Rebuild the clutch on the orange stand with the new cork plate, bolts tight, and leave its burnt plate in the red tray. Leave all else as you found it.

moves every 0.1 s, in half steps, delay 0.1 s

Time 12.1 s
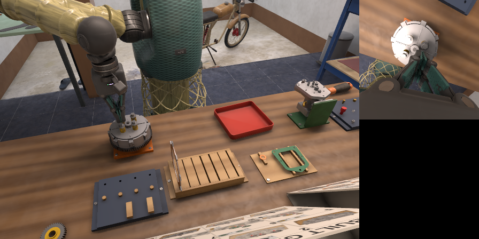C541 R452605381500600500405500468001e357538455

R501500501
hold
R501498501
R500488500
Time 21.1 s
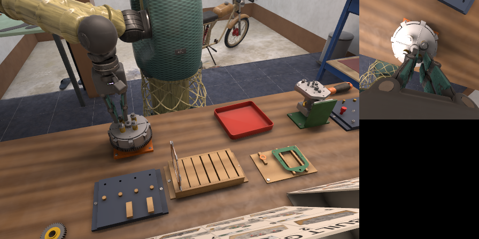C541 R452605381499600500405499470015e357538455

R501488501500544500500
R501484501500574500500e506480508
R501488501500592500500e507478510
R501496501500602500500e511472511
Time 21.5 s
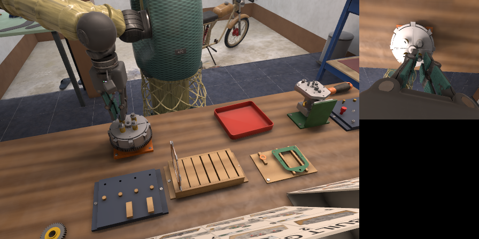C541 R452602382500600500400500509015e358535456

R500500500500606500500
R501498501500606500500e514468511
R501496501500608500500
R500500500501606501500e520466511
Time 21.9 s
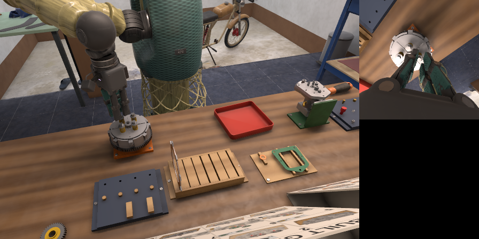C541 R452602382500600500437500577015e360528458

R501498501501606501500
R501498501499606501500e523462514
R501498501499608501500
R501500501500612500500e530458516
